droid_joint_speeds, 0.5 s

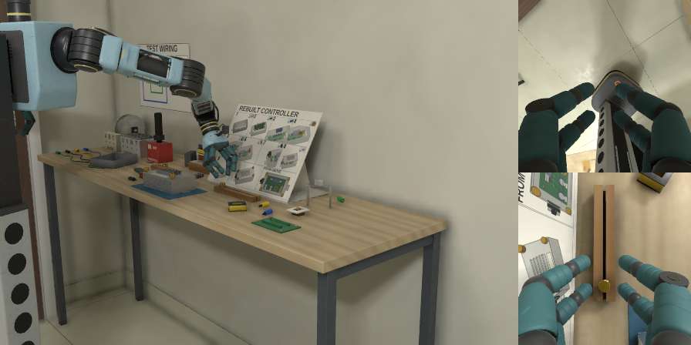R joints 70 38 -95 69 64 -93 -124, 504 -356 73, -17 -47 -87, -94 34 0, 30, tips 19 -23 131, 19 23 131, -19 23 131, -19 -23 131. L joints 108 107 -119 135 -102 85 -24, 301 378 181, 0 0 -100, 58 -82 0, 21, tips 18 19 131, 19 -19 131, -19 -19 131, -19 19 131. Torso joints 814. Base. Camera -1021 -1377 461, 84 49 -21, 50 -86 -1

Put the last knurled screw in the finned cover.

[-0.08, -0.08, -0.01, -0.14, -0.03, 0.09, -0.02, 0.75, 0.000, -0.002, 0.002, 0.000, 0.005, 0.002, 0.000, 0.005, 0.002, 0.000, -0.004, 0.002, 0.00, 0.00, 0.00, 0.00, 0.00, 0.00, 0.00, 0.81, 0.000, 0.000, 0.000, 0.000, 0.000, 0.000, 0.000, 0.000, 0.000, 0.000, 0.000, 0.000, 0.000, 0.000, 0.000, 0.000]
